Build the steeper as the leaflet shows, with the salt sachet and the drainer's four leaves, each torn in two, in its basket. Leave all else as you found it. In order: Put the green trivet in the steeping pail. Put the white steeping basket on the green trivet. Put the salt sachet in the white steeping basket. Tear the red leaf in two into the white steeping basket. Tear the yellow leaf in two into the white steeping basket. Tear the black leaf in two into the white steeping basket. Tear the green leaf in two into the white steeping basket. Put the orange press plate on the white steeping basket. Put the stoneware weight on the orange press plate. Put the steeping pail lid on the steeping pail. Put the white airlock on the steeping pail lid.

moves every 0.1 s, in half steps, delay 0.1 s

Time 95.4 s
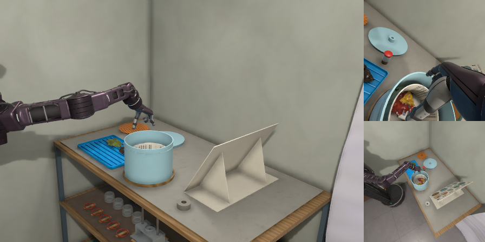C519 R462645650498600498584503555061t513489603i513589604m506537563r491533556l482533550e411600577

R440522592499484504500e499492565
R442544582499486504500
R449562567499488504500
R461566549500490502500
R473556531500494500500
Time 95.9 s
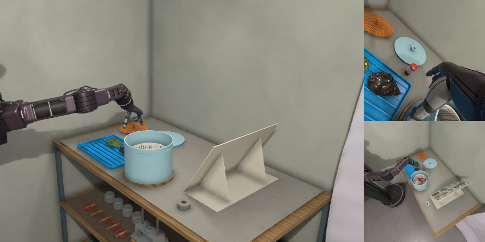C519 R448655672495600495576507565061t513489603i513589604m506537563r491533556l482533550e411600594

R485532513
R493510503500498500500
hold
R498498500
R498502502500502500500
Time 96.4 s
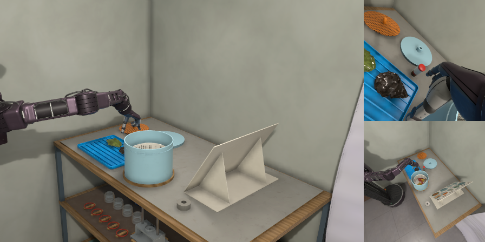C519 R446661674495600495574507567061t513489603i513589604m506537563r491533556l482533550e411603597

R492522511503512496500
R485546521504524491500
R479568530506534489500
R478580536509540488500e490532559
R479582534509538488500e487540563
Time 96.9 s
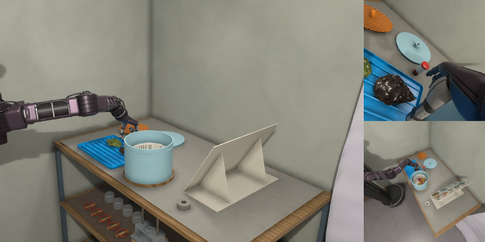C519 R444672679500600499586501552061t513489603i513589604m506537563r491533556l482533550e411607602

R482578529506532489500e483542560
R487568516504520493500
R492558507501510496500
R498544502502504498500
R498536502
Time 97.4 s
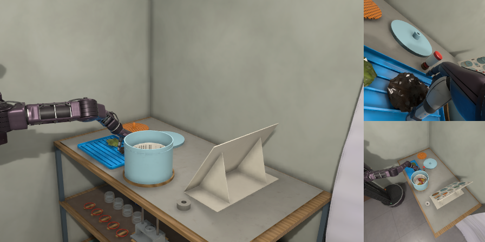C519 R441690685506600502594493533061t513489603i513589604m506537563r491533556l482533550e407617615

R498520500
hold
hold
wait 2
R494498499t500509501i500495501
R490498498t500510501
